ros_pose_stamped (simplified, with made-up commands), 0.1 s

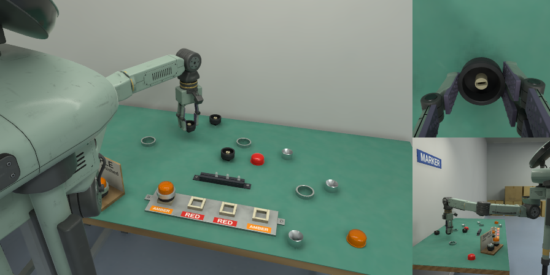R 870 122 67, 1 1 -100, -87 49 0, 47. Base. Camera -114 -499 716, 74 41 -52, 49 -87 1
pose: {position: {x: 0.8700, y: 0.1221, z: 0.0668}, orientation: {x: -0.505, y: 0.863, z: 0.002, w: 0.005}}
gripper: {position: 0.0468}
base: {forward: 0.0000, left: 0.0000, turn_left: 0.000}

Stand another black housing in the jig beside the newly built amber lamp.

pose: {position: {x: 0.8228, y: 0.0892, z: 0.0694}, orientation: {x: -0.641, y: 0.768, z: 0.000, w: -0.002}}
gripper: {position: 0.0372}
